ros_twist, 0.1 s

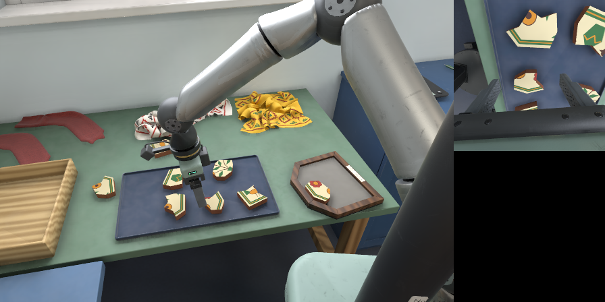R 314 428 79, 3 -11 -99, 95 32 0, 92. Base. Camera -227 289 650, 77 9 -63, 9 -100 -3

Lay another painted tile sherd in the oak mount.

twist: {linear: {x: -0.022, y: 0.172, z: -0.009}, angular: {x: -0.08, y: -0.01, z: 1.44}}
gripper: {position: 0.092}
cmd_vel: {linear: {x: 0.000, y: 0.000}, angular: {z: 0.00}}
